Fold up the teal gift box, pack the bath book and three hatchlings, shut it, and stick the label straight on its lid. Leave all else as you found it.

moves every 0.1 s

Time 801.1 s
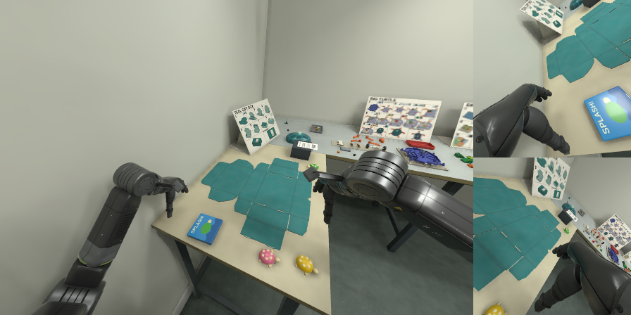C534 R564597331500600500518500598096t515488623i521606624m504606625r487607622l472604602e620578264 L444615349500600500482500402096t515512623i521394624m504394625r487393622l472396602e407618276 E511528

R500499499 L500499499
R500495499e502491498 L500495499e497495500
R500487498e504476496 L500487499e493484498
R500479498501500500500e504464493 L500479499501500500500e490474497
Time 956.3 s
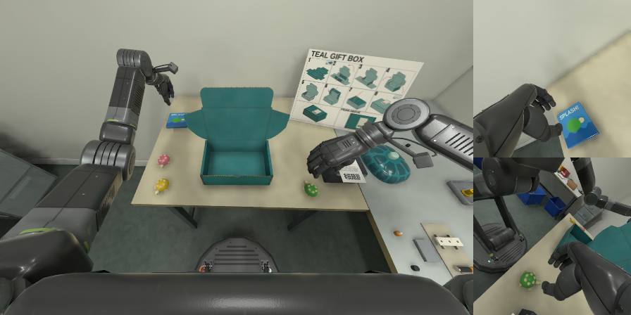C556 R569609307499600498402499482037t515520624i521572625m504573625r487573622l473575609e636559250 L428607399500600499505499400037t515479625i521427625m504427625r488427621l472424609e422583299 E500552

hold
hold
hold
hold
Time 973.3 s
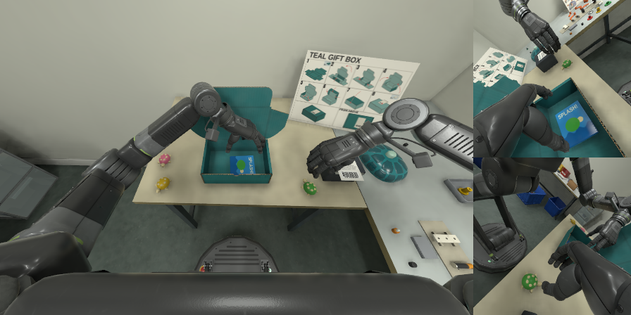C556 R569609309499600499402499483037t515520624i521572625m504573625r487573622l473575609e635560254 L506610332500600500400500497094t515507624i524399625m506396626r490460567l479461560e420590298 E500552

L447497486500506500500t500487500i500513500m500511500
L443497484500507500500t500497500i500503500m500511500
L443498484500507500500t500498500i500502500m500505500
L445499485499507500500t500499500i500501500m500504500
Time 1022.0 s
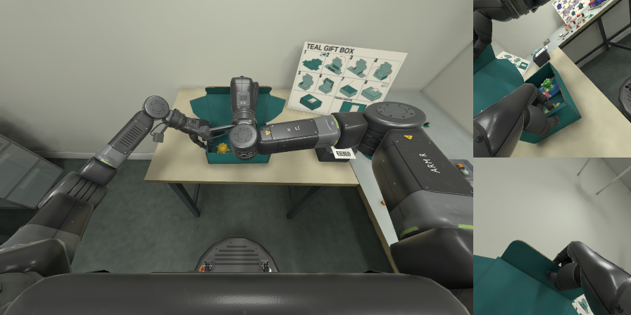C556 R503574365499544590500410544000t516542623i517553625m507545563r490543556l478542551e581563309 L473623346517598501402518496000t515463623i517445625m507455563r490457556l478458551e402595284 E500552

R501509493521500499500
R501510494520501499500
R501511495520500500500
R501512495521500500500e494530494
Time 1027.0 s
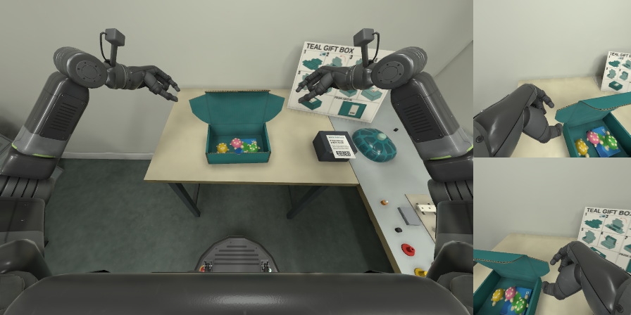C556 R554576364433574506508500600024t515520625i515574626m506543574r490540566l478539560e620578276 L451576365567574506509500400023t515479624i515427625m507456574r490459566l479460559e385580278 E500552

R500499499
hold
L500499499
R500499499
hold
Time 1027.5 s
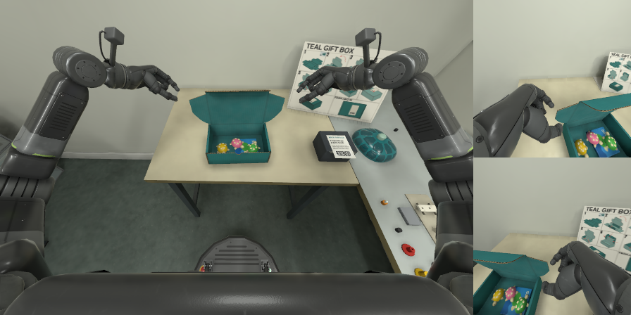C556 R555576364433574506509500600024t515520625i515574626m506543574r490540566l478539560e620578276 L451576365567574506509500400023t515479624i515427625m507456574r490459566l479460559e386580278 E500552

R499500499
hold
R499500499
hold
hold
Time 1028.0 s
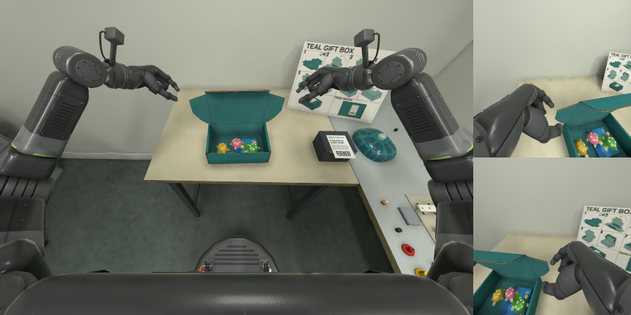C556 R554577364433574506509500600024t515520625i515574626m506543574r490540566l478539560e620578276 L451576365567574506509500400023t515479624i515427625m507456574r490459566l479460559e386580278 E500552

R497503514500498500500t500502500i500497500 L503506505500498500500t500496500i500504500
R493508527500496500500t501510498i501490498m500500499r500500499l501501499 L506513511500496500500
R490514528t500503500i500497500m500500501r500501500l501500500 L508518515
R490516520t500505499i500495499m500501500r500501500 L508517513t500493499i500505499m500500499
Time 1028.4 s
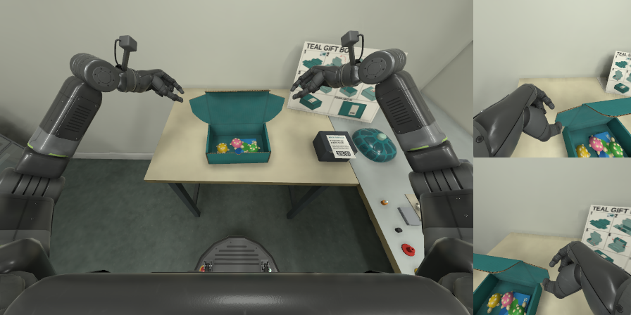C556 R551581373433574502505501600016t515525624i516569625m506543574r490540566l479539559e615579282 L453582370567574508512499401017t515475624i515431625m507456574r490459566l479460559e388582280 E500552

R490516511501500500500t501514496i501486496m500500498r500500498l500500498 L509514508t500499500i500500501m499500500
R490513504t500503499i500497499m500501500r500499500l500501500e495504503 L509511503t500495499i500505499m500500499
R490512500t500495502i499505502m500500501l500500501 L510510500t501487497i502514497m500500497r500500497l500500497
R490511500r500500501 L510510500t500503500i500499500m500500501r500500501l500501500
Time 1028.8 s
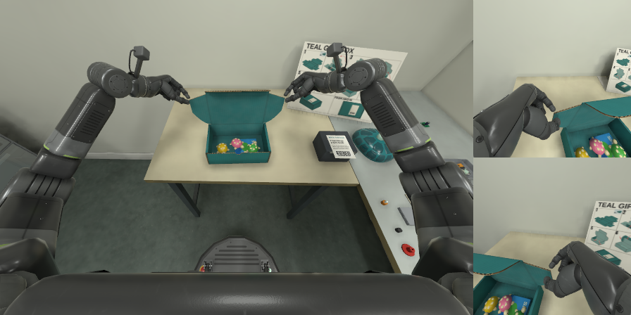C556 R547587375433574503504500600012t515528624i515566625m506544574r490540566l479539559e612582284 L457587372567574508512500401002t516466622i517441623m506456572r490459564l479460558e391584281 E500552

R489512500t500495501 L510510500t499507502m500500502
R489511500 L510511500t499509502i498490502r500500502l500500502
R490510499 L510511500i499496501
R491509499 L509510500i500499500
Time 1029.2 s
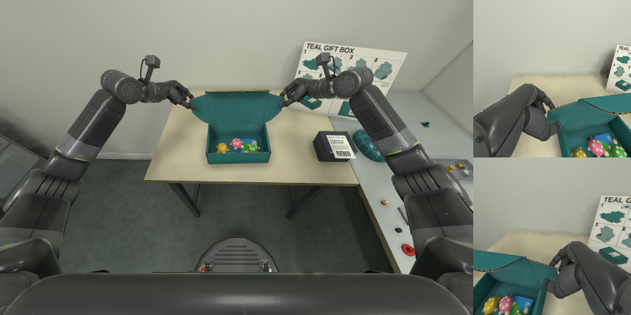C556 R543592375433574503505500600016t515525624i515568626m506544574r490540566l479539560e610584284 L461592372567574508512500401016t515475624i515431626m507456574r490460566l479461560e393587282 E500552

R494505499 L505505500
L502501499
hold
hold
R500499499
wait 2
L499499499
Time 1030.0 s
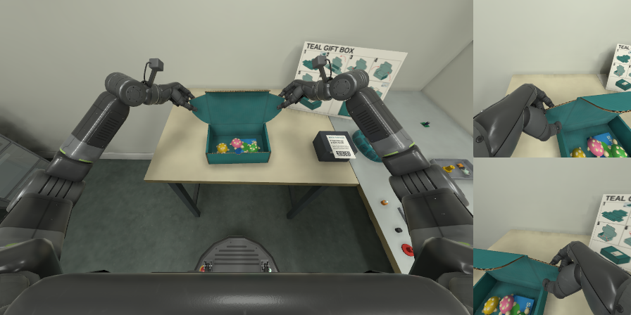C556 R542593375433574503505500600016t515525624i515568626m506544574r490540566l479539560e609585284 L462593372567574508512500401016t515475624i515431625m507456574r490460566l479461560e394588282 E500552

hold
hold
hold
Rt500505500i500494500 Lt500495500i499504500
hold
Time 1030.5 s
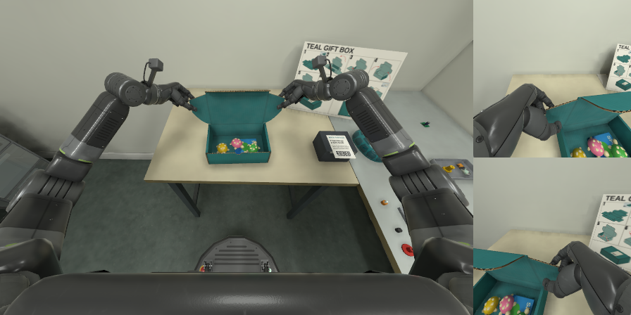C556 R542593375433574503505500600012t515528624i515565626m506544574r490540566l479539560e609585284 L462593372567574508512500401013t515473624i515433625m507456574r490460566l479461560e394588282 E500552

Rt500505500i501493500 Lt500495500i500504500
Rt500504500i501493500 Lt500496500i501505500
Rt500504500i501493500 Lt500496500
Rt500504500i501493499 Lt500496500i500505500
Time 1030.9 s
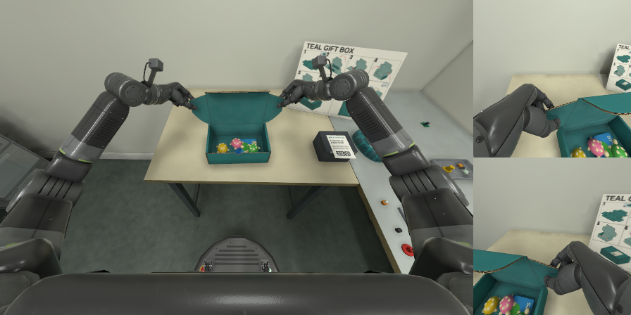C556 R542593375433574503505500600002t515533624i516557626m506544574r490540566l479539560e609585284 L462593372567574508512500401005t515467624i516438625m507456574r490460566l479461560e394588282 E500552

Rt500504500i500499499 Lt500496500i500504500
Rt500504500 Lt500496500i500505500
Rt499504500 Lt500496500i501505500
Rt500504500 Lt500496500i501505500
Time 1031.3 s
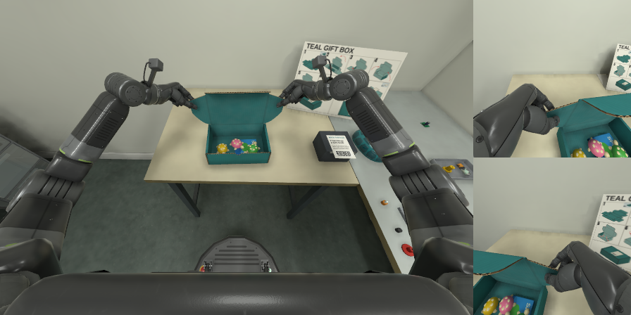C556 R542593375433574503505500600000t515538624i516557625m506544574r490540566l479539560e609585284 L462593372567574508512500401000t515462624i516444626m507456574r490460566l479461560e394588282 E500552

Rt500504500 Lt500496500i500500499
Rt500505500i500501500 Lt500495500i500499500
Rt500504499i500497499 Lt500495498i501507498
Rt501514494i502484494m500500498r500500498l500500498 Lt502484493i504521492m500500497r500500497l500500498
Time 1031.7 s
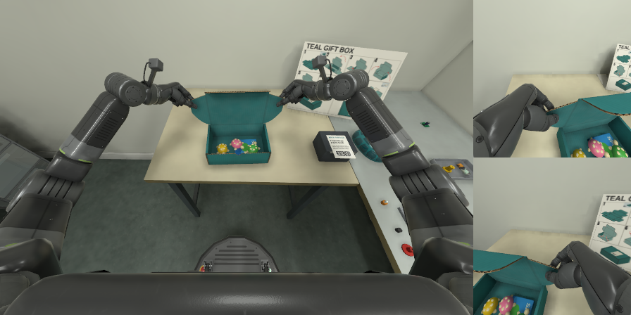C556 R542593375433574503505500600000t515542624i516557625m506544574r490540566l479539560e609585284 L462593372567574508512500401000t515459624i516445625m507456574r490460566l479461560e394588282 E500552

Rt503525487i505473487m500500497r500500497 Lt503474487i506532484l501500497
Rt504530484i506470484m500500497r500500497l501500497 Lt504470484i507531482m500500497r500500497
Rt504529484m500500497r500500497 L500498499t504469484m500500497r500500497l501499497
Rm500500497r500500497l501501497 Lm500500497r500500497
Rm500500497r500500497 Lm500500497r500500497l500500498
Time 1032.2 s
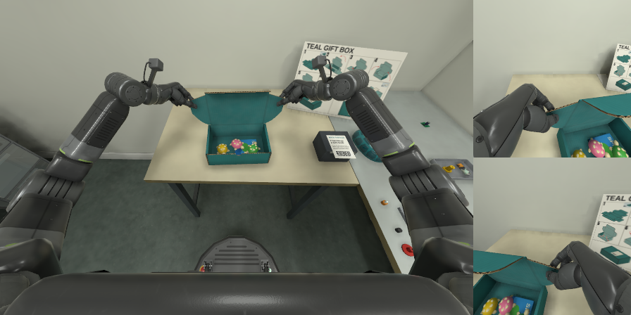C556 R542593375433574503505500600000t515543623i517554625m506544570r490540561l479539556e609585284 L462593372567574508512500401000t515459624i517448625m507456569r490460561l479460555e394588282 E500552

Rm500500497r500500497l500500498 Lm500500497r500500497l500500498
Rm500500497r500501497l500500498
R500499499500501500500 L500499499500498500500i506530483m500500497r500499497l500499498
R500500498500508500500m500500497r500501498l500501498 L500500498501492500500
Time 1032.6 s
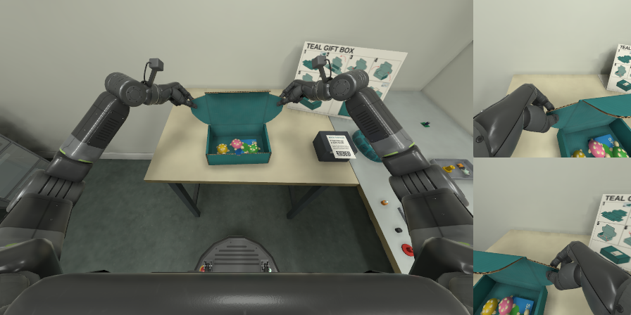C556 R542593375433574504506500600000t515543623i517554625m506544566r490541558l479540553e609585284 L462593373566574510515500401000t515459624i517447625m507456565r490459558l479459553e394588282 E500552

R500502496501515500500 L500502496501484500500m500500497l500499498
R500502494501520500500 L501502495501480500500m500499498r499499499
R499503494501520500500m500501498r499501499l500501499 L501502494501480500500
R499503494500521500500 L501503494500480500500
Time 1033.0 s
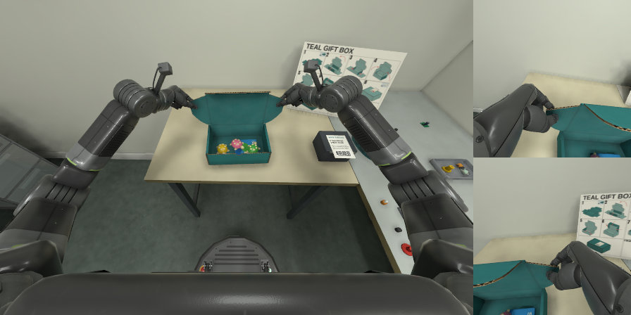C556 R542593375437574523533498595000t515544623i517555625m506545563r490541556l478541551e610588282 L462593372562573528540502408000t515458624i517447625m507455563r490458556l478459551e395592281 E500552

R499503493499521500500 L502503494500479501500t505470484i506531482r500498499
R499503492499521500500t505528485i506471483r500502499 L502503493499479501500
R498503492500521500500 L503503491499479500500e515509507
R498503492500521500500 L503503491499479500500e517508508
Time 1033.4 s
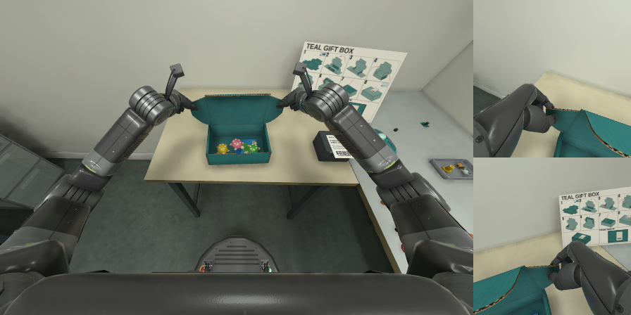C556 R541593372446573541559498581000t513544623i517555625m506545562r490543556l478542551e606592283 L463593369551573545565501424000t513457623i517447625m507455563r490457556l478459551e400595283 E500552

R497504491499521500500 L504503491500479500500e521508510
R496503490499521500500 L506503491500479500500e524508512
R494503490499521500500t508527486 L507503491499479500500t509471485
R493503491499520500500 L508502492499479500500
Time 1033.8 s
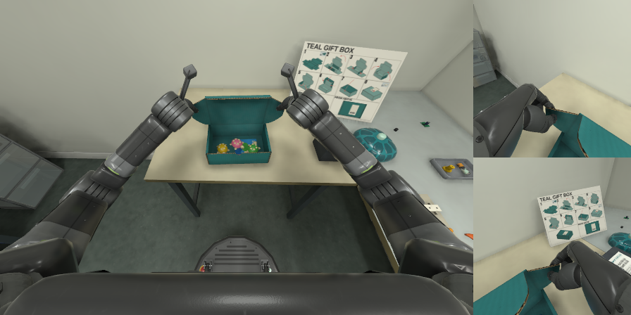C556 R541594369459573555580499560000t512544622i516555625m506545562r490543555l478542551e598596286 L464594366536573558584500446000t512457623i517447625m507455563r490457556l478459551e409598287 E500552

R491503491499520500500e472504514 L510502492499480501500
R489503490499518500500e472502514 L513502491500482501500
R486502490499515499500t510526486 L515502491500485500500
R484502491499508499500 L516501492499491500500e528507506
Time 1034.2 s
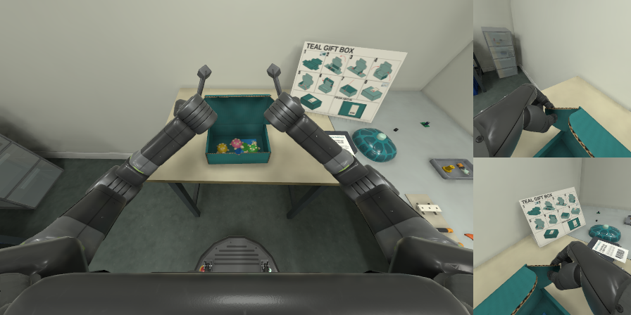C556 R538594366474573563592499539000t513545622i516556625m506545562r490543555l478542551e588598291 L467594363522573565595500468000t513457623i517446625m507455563r490457556l478459551e421600291 E500552

R483502492499502500500 L517501493499498501500e525511500
R484502494499497500500 L516501495499503501500e516509498
R484501495499493500500 L516501496499507500500
R483501498499490500500 L516500499499510500500
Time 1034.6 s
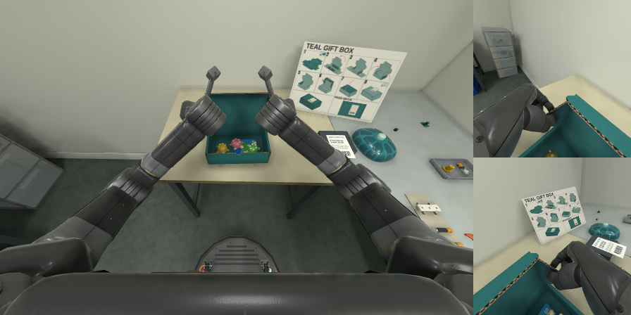C556 R532594363471573562590499543000t518543623i516555624m506545562r490543555l478542551e584598292 L473594361524573564593501464000t517458624i516447625m507455563r490457556l478459551e427603292 E500552

R484500499499490500500 L515500500500511500500
R488500499499492500500 L511500500
Rt501528486
L506501499499503500500
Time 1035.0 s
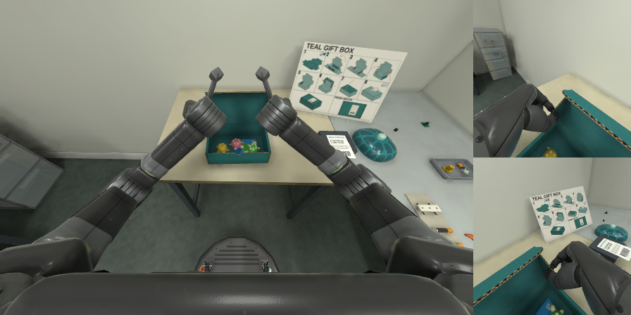C556 R530594363468573560587499549000t520543623i516556625m506545562r490543555l478542551e584598292 L475594361527573563591502459000t519458624i516446626m507455563r490457556l478459551e427603291 E500552

Lt501471485
hold
Rt499527486e504494503
Re511484507
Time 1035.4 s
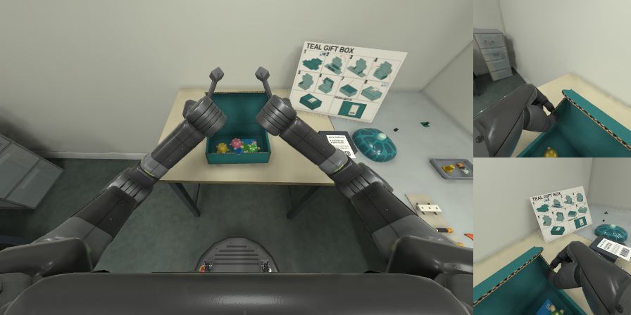C556 R530594363468573560587499549000t520543623i516556625m506545562r490543555l478542551e585598293 L475594362526574562591502459000t519458624i516446626m507455563r490457556l478459551e427603291 E500552

Re516476509
Re517473509
Re515472509 Lt500471485i507533481
R495501499e510480506
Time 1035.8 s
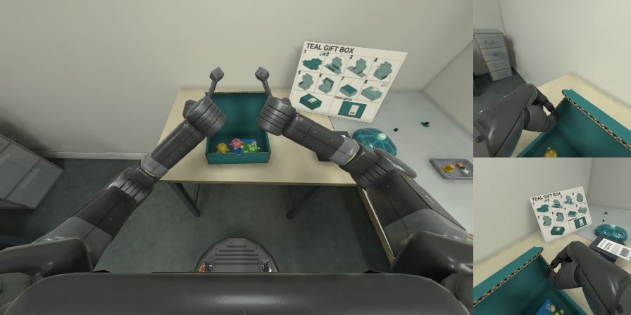C556 R530594363468573560587498549000t519543623i516556625m506545562r490543555l478542551e591587297 L475594362526574562591502459000t519458624i516446626m507455563r490457556l478459551e427603291 E500552

Rt498526486i506469483
hold
Lt499472485
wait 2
R495504492501495501500t497524488i506470484 L506504493501506499500t498474487i507531483
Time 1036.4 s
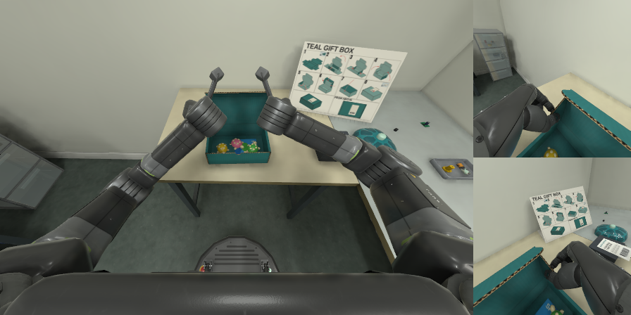C556 R530594363468573560587499549000t519543623i516556625m506545562r490543555l478542551e593585297 L475594362526574562591502459000t519458624i516446626m507455563r490457556l478459551e427603291 E500552

R496508486503493501500t496520491i505474488 L506508487503509499500t497478490i506527486
R497511482503493501500t495516493i504477490 L506511483504508499500t496481492i505525488
R497512482503495500500t495514494i504479491 L505513483504506499500t496484493i505523489
R497514483503497500500t495513494i504480491 L505514484503504499500t496485494i504522491
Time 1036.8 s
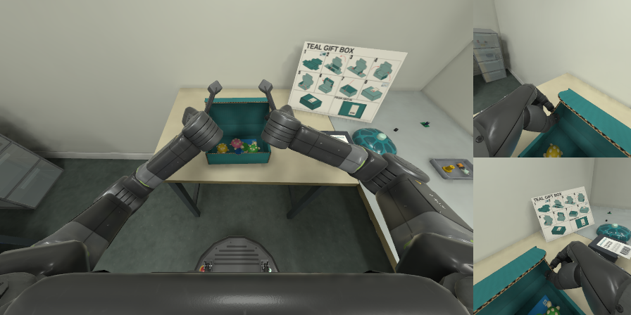C556 R530597358465570562585496553000t518542624i516557625m506545562r490543555l478542551e597588293 L475597356530570565589505454000t517459624i516445626m507455563r490457556l478459551e423607286 E500552

R497516484503498501500t495512495i503481492 L504516484502503499500t496486494i504521491
R498517485502498501500t496512495e508508489 L503517486502503499500t497486495i504520492e490508486
R499518486502498501500i503483493e508507490 L502518487503503500500t497487495i504520492
R499518488503498500500t496512496e508507489 L501518489503502500500
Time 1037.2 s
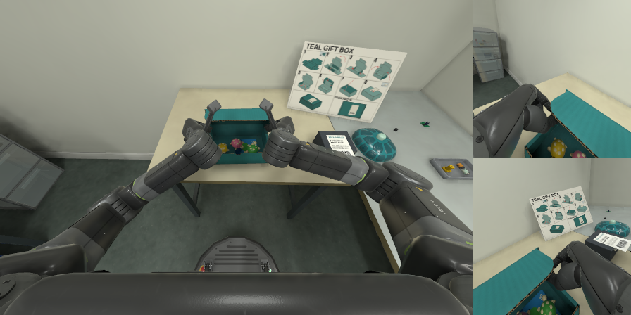C556 R531602353465566566585493552000t516541624i516556625m506545562r490543555l478542551e600591289 L475602351531566569588507453000t516460624i516445626m507455563r490457556l478459551e419611280 E500552

R500519489503498500500i503484494 L501519490503502500500i504519492
R500520490503498500500t497512496 L501519491502502500500t498487495
R500519492502498500500 L501518492502502500500i503518493
R499513495t499512495 L501513495i503517493
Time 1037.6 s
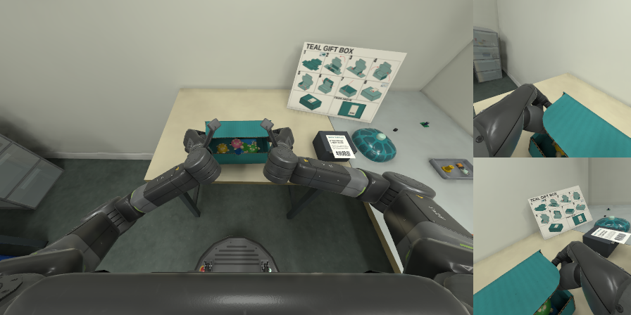C556 R532609349464562570585490553000t514540624i517556625m506545562r490543555l478542551e602595284 L475609347531562572588510453000t515461624i516446626m507455563r490457556l478459551e416614274 E500552

R499507498i502485494
R499503500499499500500
hold
hold
R499501499 L501500500
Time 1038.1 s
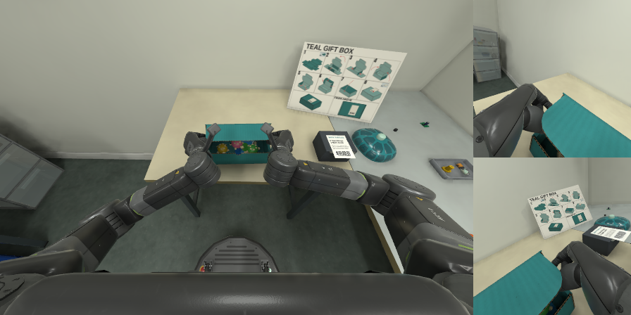C556 R532610348464562570585490552000t514539624i516555625m506545562r490543555l478542551e602596284 L474610347531562572588510453000t515461624i516446626m507455563r490457556l478459551e415614273 E500552

R499500498 L501499500
hold
R499500499 L501500499
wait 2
Rt500509497i502489496
Rt500503499i501496499
Rt500499500i500501500
Ri500501500
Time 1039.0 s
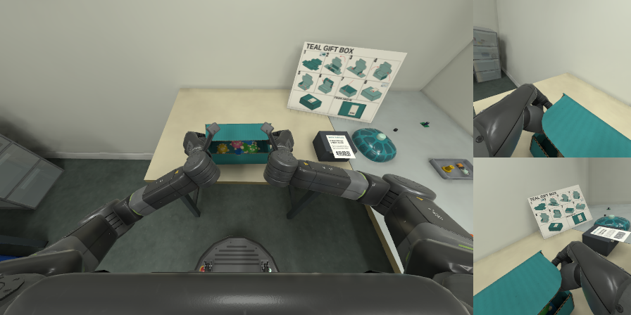C556 R532610348464562569584490553000t515538624i516557625m506545562r490543555l478542551e602595284 L474610347531562572588510453000t515461624i516446626m507455563r490457556l478459551e415614273 E500552

Rt499498500i499501500
Rt499497500i499501500
Rt500493500i499505500m500500502r500499501l500499501
Rt500488500i499513499r500499502
Rt501488500i500516499m500499507r500498506l501498505
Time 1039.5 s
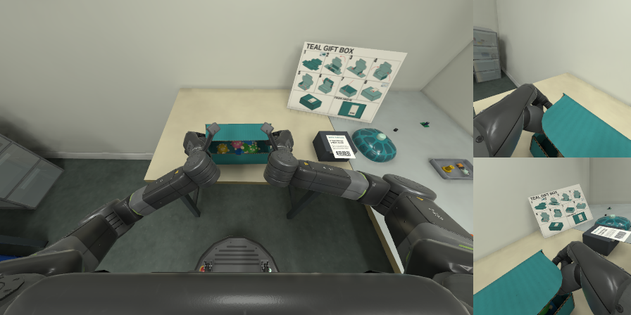C556 R531611348463562569584490553009t514531624i515564625m506545564r490542557l478541552e602595283 L474610347532562572588510453000t515461624i516446625m507455563r490457556l478459551e415614273 E500552

Rt501489500i500508500m500497506r500499504l501499504
Rt501492500m500499508r500499507
Rr500499505l501499503
Rt500497500r500499503
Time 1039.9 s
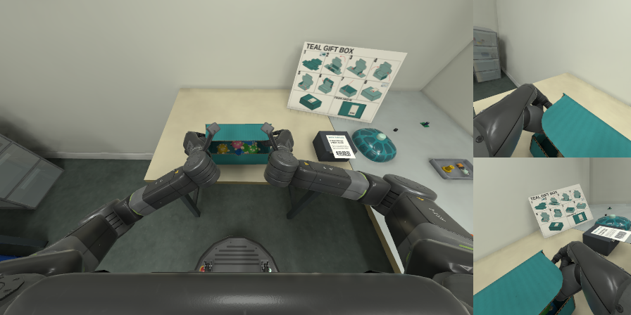C556 R531610348463562569584491554023t515520624i515572625m506543573r490540564l479539556e603595283 L474610347532562572588510453000t515461624i516446625m507455563r490457556l478459551e415614273 E500552

Rr500500502l500500502
Rt500499500m500500501l500500501
Rt500501500l500500501
Rt500502500l500500501
hold
R500499496t500493500i500508500
R501500490t500490500i500509500
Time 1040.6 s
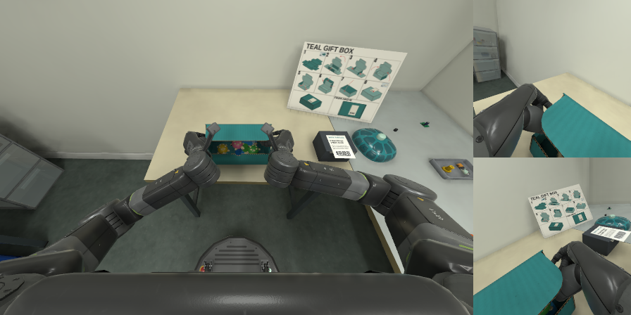C556 R532610347463562569584490554029t515516624i515577625m507543574r490540566l478539559e603596283 L474610347532562572588510453000t515461624i516446625m507455563r490457556l478459551e415614273 E500552

R502501485t500490500
R503501483t500496500e505501496
R504501482t500501500
R506500482
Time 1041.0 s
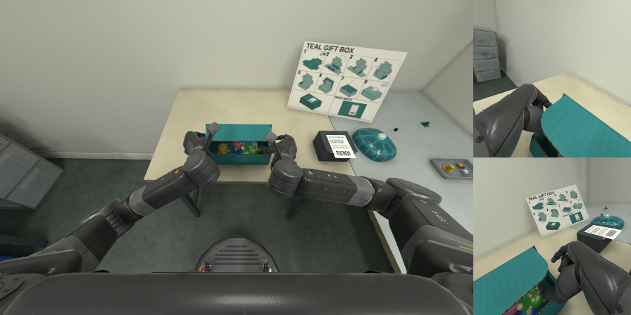C556 R533611340463562569584490553036t515511624i515581625m507543574r490540566l478539559e605596281 L474610347532562572587510453000t515461624i516446625m507455563r490457556l478459551e415614273 E500552

R513497484t500502500
R523491488
R527485492498496499500e533476483
R525480496496489497500
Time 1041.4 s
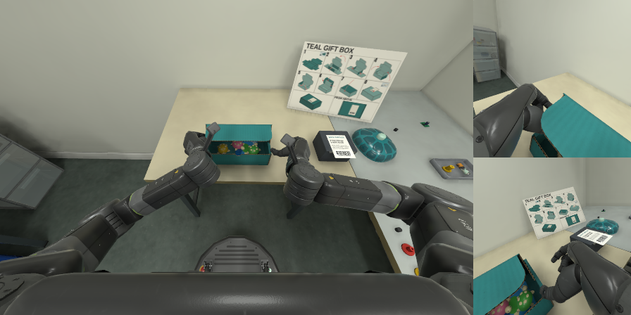C556 R542607336461564566582490557035t515512624i515581625m506543574r490540566l478539559e613592275 L474610347532562572587510453000t515461624i516446625m507455563r490457556l478459551e415614273 E500552

R518477498494484496500
R511478499493482495500 Lt500486495i503515494
R506479500493481495500
R505479500492481495500
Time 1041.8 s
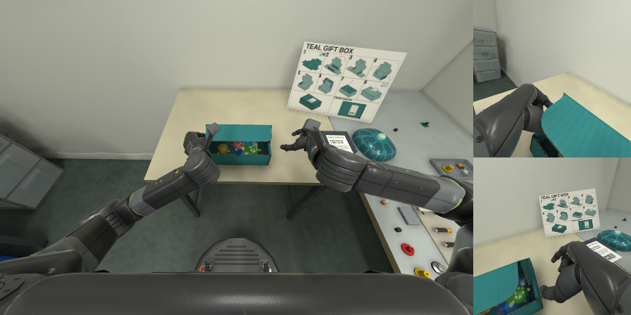C556 R546599335451573548564492576035t515512624i515581625m506543574r490540566l478539559e626577268 L474610347532562571587510453000t516462624i518446626m507455563r490457556l478459551e414614273 E500552

R504479500492481496500
R503479501493481495500
R501480501494482495500
R498481501494482494500
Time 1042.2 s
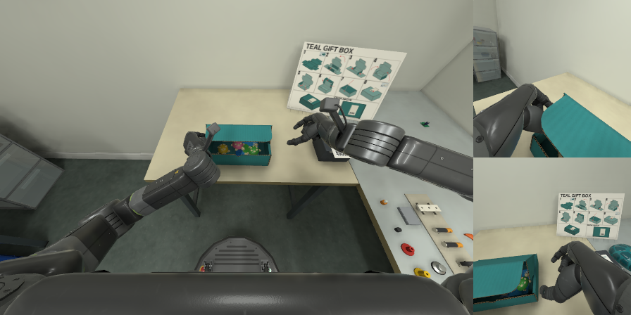C556 R547591334447580528542496591035t515512624i515581625m506543574r490540566l478539559e632566263 L474610347532562571587510453000t516462624i518446626m507455563r490457556l478459551e414614273 E500552

R495482502495481493500
R491483502496481493500
R488484502497481492500
R485485501498481491500e492491519
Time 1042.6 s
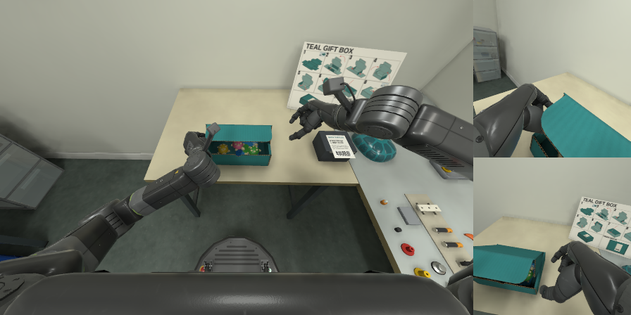C556 R544585335451587509515498599035t515512624i515581625m506543574r490540566l478539559e631562266 L474610347532562571587510453000t516462624i518446626m507455563r490457556l478459551e414614273 E500552

R482486502499482491500
R480487503500482491500
R476488505500482490500
R471490507501483490500
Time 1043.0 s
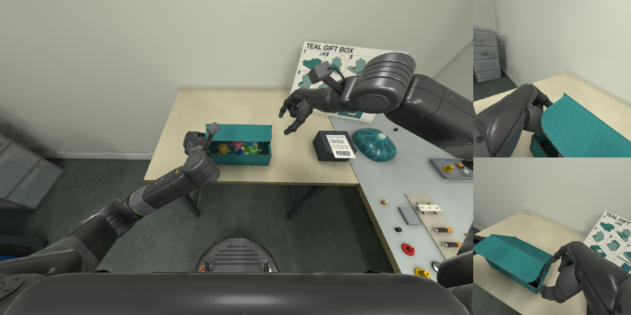C556 R535580336463593497489499599035t515512624i515581625m506543574r490540566l478539559e625559276 L474610347532562571587510453000t516462624i518446626m507455563r490457556l478459551e415614273 E500552

R464495511503485491500
R459501515504490493500
R456505518506494494500
R456507518506495495500e462500533
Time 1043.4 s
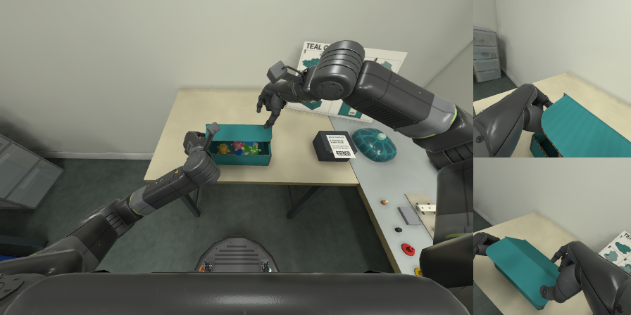C556 R519581342473596498475494597035t515512624i515581625m506543574r490540566l478539559e612559292 L474610347532562571587510453000t516462624i518446626m507455563r490457556l478459551e415614273 E500552

R465505514505496496500e471498524 Lt500486495
R482502507
R496500501502500500500
R501498499
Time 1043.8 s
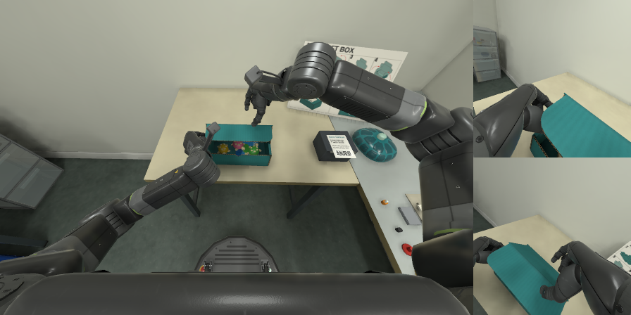C556 R513582345475597501472492596035t515512624i515581625m506543574r490540566l478539559e605558298 L474610346532562571587510453000t517462624i519447626m507455563r490457556l478459551e415614273 E500552

hold
hold
hold
R499505498500501500500
R498511496500503500500
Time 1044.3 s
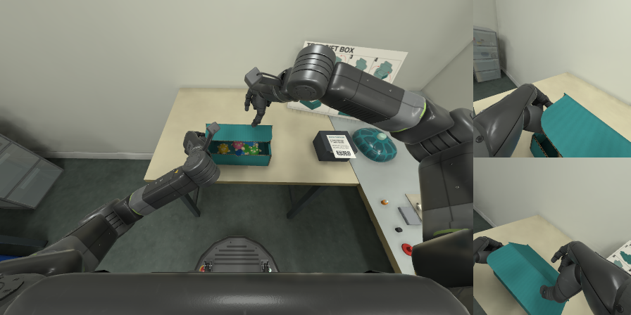C556 R512583345475597502473491596035t515512624i515581625m506543574r490540566l478539559e605558298 L474610347532562571587510452000t517462624i519447626m507455563r490457556l478459551e415614273 E500552

R497515495500503500500
R497513495500503500500
R498511496
R499509498500501500500
